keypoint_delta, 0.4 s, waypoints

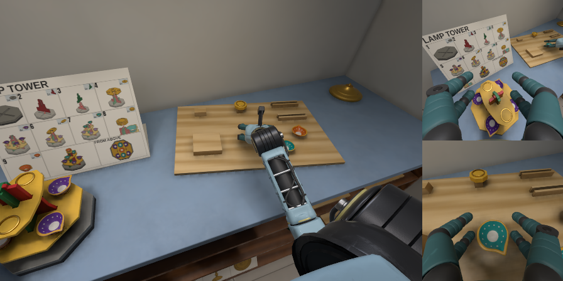R 158 508 556, 5 58 81, 100 -1 -6, 64, tips 19 -41 131, 19 40 131, -19 40 131, -19 -40 131. L -446 257 213, 22 57 79, 96 1 -27, 64, tips 19 40 131, 19 -40 131, -19 -40 131, -19 40 131. Base. Head -34 45. Camera 1352, 0 71 71, 100 0 0

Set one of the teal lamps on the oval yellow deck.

R500500500515500499485500501t500507500i500493500m500494500r500507500 L500500500496500501504500499t500500500i500500500m500500500r500500500
